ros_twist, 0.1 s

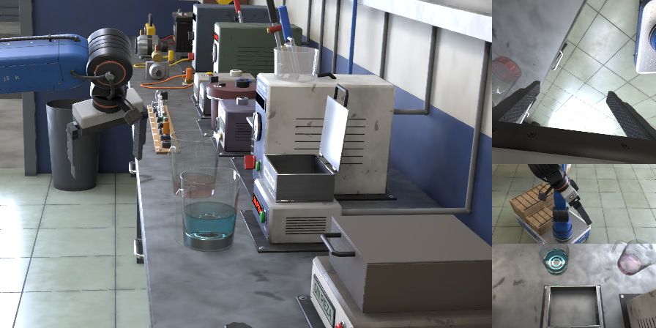R 658 -268 141, 34 37 -87, -91 38 -19, 128. Camera -511 -1460 603, 78 56 -27, 59 -81 4

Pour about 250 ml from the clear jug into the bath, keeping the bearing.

twist: {linear: {x: 0.053, y: -0.152, z: 0.028}, angular: {x: -1.06, y: 0.40, z: 0.40}}
gripper: {position: 0.128}
